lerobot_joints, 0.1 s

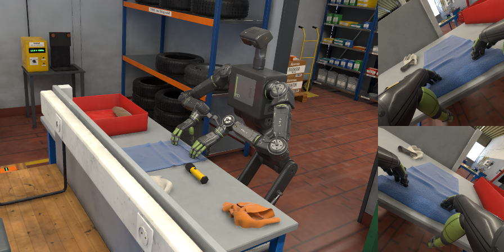R joints 37 40 -70 129 5 -80 80, 413 -79 857, 17 17 -97, 98 0 17, 92, tips 15 -5 124, 21 98 125, 4 105 124, -12 102 121, -28 100 105. L joints 39 39 -72 129 6 -81 81, 409 71 858, 16 -18 -97, -99 1 -16, 91, tips 15 4 125, 21 -99 126, 4 -106 125, -12 -101 121, -28 -99 105. Torso joints 431. Base. Camera 1439 1481 1670, -52 -78 -36, -84 53 8
{"right_j1.pos": 37.0, "right_j2.pos": 39.8, "right_j3.pos": -69.7, "right_j4.pos": 128.6, "right_j5.pos": 4.8, "right_j6.pos": -80.1, "right_j7.pos": 80.4, "right_grip.pos": 96, "right_thumb_x.pos": 15.1, "right_thumb_y.pos": -5.2, "right_thumb_z.pos": 124.5, "right_index_x.pos": 21.1, "right_index_y.pos": 98.4, "right_index_z.pos": 125.2, "right_middle_x.pos": 4.0, "right_middle_y.pos": 104.7, "right_middle_z.pos": 124.5, "right_ring_x.pos": -12.1, "right_ring_y.pos": 101.6, "right_ring_z.pos": 121.4, "right_little_x.pos": -28.2, "right_little_y.pos": 99.5, "right_little_z.pos": 104.9, "left_j1.pos": 38.9, "left_j2.pos": 39.0, "left_j3.pos": -71.7, "left_j4.pos": 128.7, "left_j5.pos": 5.8, "left_j6.pos": -81.1, "left_j7.pos": 81.4, "left_grip.pos": 95, "left_thumb_x.pos": 14.9, "left_thumb_y.pos": 4.2, "left_thumb_z.pos": 124.6, "left_index_x.pos": 21.3, "left_index_y.pos": -98.8, "left_index_z.pos": 125.6, "left_middle_x.pos": 4.1, "left_middle_y.pos": -105.6, "left_middle_z.pos": 124.9, "left_ring_x.pos": -12.0, "left_ring_y.pos": -101.5, "left_ring_z.pos": 121.4, "left_little_x.pos": -27.9, "left_little_y.pos": -98.7, "left_little_z.pos": 105.2, "t1.pos": 430.7, "forward.pos": 0.0, "left.pos": 0.0, "turn_left.pos": 0.0}

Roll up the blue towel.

{"right_j1.pos": 33.0, "right_j2.pos": 40.4, "right_j3.pos": -72.0, "right_j4.pos": 129.1, "right_j5.pos": -6.4, "right_j6.pos": -77.6, "right_j7.pos": 83.0, "right_grip.pos": 87, "right_thumb_x.pos": 15.2, "right_thumb_y.pos": -1.6, "right_thumb_z.pos": 124.4, "right_index_x.pos": 21.1, "right_index_y.pos": 95.0, "right_index_z.pos": 125.1, "right_middle_x.pos": 4.1, "right_middle_y.pos": 97.6, "right_middle_z.pos": 125.5, "right_ring_x.pos": -12.1, "right_ring_y.pos": 96.3, "right_ring_z.pos": 121.4, "right_little_x.pos": -28.2, "right_little_y.pos": 97.1, "right_little_z.pos": 105.9, "left_j1.pos": 35.2, "left_j2.pos": 39.5, "left_j3.pos": -74.3, "left_j4.pos": 129.2, "left_j5.pos": -5.4, "left_j6.pos": -79.0, "left_j7.pos": 83.7, "left_grip.pos": 89, "left_thumb_x.pos": 14.9, "left_thumb_y.pos": 2.2, "left_thumb_z.pos": 124.7, "left_index_x.pos": 21.3, "left_index_y.pos": -95.0, "left_index_z.pos": 125.6, "left_middle_x.pos": 4.1, "left_middle_y.pos": -100.1, "left_middle_z.pos": 125.6, "left_ring_x.pos": -12.9, "left_ring_y.pos": -96.3, "left_ring_z.pos": 121.4, "left_little_x.pos": -28.0, "left_little_y.pos": -97.6, "left_little_z.pos": 105.7, "t1.pos": 430.6, "forward.pos": 0.0, "left.pos": 0.0, "turn_left.pos": 0.0}
